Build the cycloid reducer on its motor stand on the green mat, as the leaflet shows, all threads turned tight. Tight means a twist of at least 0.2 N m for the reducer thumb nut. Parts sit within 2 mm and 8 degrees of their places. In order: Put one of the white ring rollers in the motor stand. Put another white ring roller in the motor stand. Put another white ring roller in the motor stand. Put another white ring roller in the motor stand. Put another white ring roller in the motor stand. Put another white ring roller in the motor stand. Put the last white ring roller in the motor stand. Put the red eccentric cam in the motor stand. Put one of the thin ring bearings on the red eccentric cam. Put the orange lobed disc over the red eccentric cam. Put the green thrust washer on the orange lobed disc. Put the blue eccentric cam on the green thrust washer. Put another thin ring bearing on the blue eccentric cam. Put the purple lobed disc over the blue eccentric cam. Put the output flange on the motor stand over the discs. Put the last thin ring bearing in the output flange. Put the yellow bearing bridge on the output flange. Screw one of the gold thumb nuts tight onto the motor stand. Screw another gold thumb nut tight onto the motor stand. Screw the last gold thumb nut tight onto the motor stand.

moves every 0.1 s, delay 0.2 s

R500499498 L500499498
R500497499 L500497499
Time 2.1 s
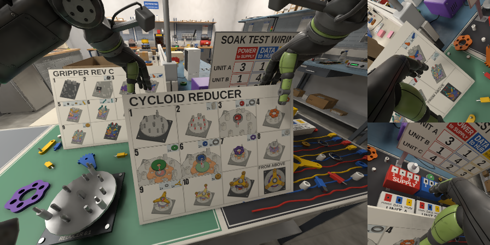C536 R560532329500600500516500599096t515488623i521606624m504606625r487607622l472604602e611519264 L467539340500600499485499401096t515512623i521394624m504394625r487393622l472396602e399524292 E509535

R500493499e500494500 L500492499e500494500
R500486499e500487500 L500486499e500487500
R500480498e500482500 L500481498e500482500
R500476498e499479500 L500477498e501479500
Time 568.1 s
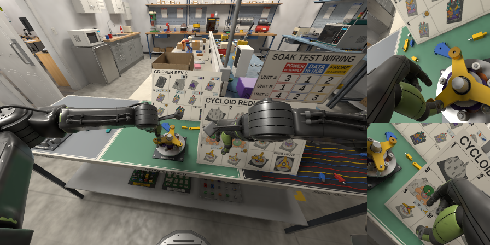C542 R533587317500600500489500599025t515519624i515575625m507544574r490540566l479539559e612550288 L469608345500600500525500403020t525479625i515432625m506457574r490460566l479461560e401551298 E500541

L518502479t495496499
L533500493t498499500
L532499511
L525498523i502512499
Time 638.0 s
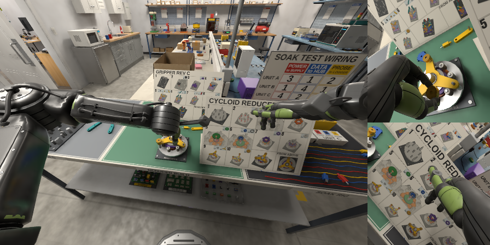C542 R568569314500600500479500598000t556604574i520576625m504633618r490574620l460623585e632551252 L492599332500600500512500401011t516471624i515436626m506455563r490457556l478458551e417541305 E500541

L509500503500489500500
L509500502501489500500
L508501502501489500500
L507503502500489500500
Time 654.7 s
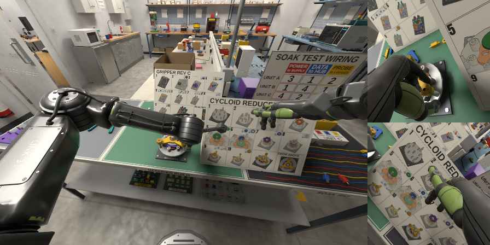C542 R568569314500600500479500598000t556604574i520576625m504633618r490574620l460623585e632551252 L505608334500600500518500402018t515475624i515428626m506457574r490459566l479460560e433545310 E500541

L466498507i500501500
L465499490i500499500e470495492
L476500477t491497499
L492500472t488490499
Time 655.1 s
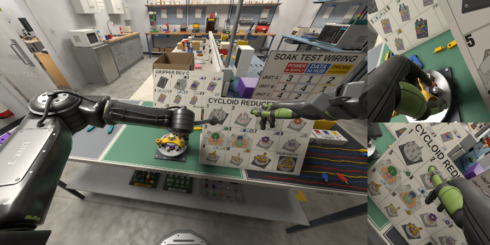C542 R567569314500600500479500598000t556604574i520576625m504633618r490574620l460623585e631550253 L498608340501600500517500401022t529481625i515432625m506457574r490459566l479460560e427546309 E500541

L517501477t496496499
L532500490t498499500
L532499508
L526498521i502511499
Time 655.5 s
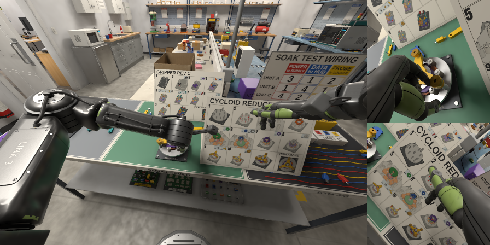C542 R568569314501600500479500598000t556604574i520576625m504633618r490574620l460623585e633551252 L498609331499600500518500402018t515474624i514426626m506457574r490459566l479460560e427546309 E500541

L502498525i501511499e501499500
L479497522i500503500e480495496
L466497507i499500500
L465499490i500499500
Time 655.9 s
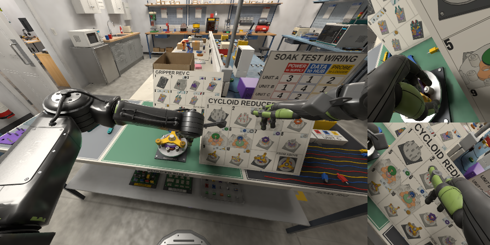C542 R568569314500600500479500598000t556604574i520576625m504633618r490574620l460623585e631551252 L503609340499600500517500402016t515475624i515432625m506457574r490459566l479460560e433546310 E500541

L476501476
L491503471t485493499
L516501477t495496499
L531500491t499499500
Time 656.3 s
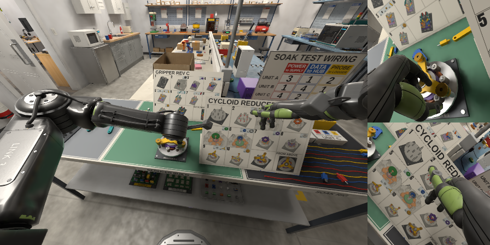C542 R567569314500600500479500598000t556604574i520576625m504633618r490574620l460623585e632550253 L494608334500600500518500402018t517477625i515432625m506457574r490459566l479460560e422546308 E500541

L527499508e526498505
L518498517i502510499
L497498512i502511499
L484498502i500503500
